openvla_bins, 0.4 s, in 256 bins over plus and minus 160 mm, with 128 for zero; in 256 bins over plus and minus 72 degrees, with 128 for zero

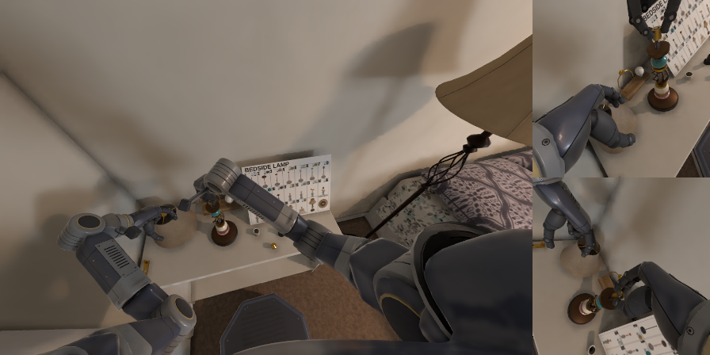R -198 79 624, 0 64 77, -75 -51 42, 10, tips 14 33 124, 24 58 125, 6 59 125, -10 43 56, -22 42 51. L -359 180 641, 20 65 73, -21 76 -62, 64, tips 15 -7 125, 24 -87 126, 6 -86 125, -10 -40 66, -21 -39 60. Base. Camera 832, 0 -64 -77

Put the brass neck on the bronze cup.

128 139 141 128 128 128 0 128 128 128 128 128 128 128 128 128 128 128 128 128 128 128 128 128 128 128 128 128 171 128 128 128 128 128 128 128 128 128 128 128 128 128 128 128 128 128 128
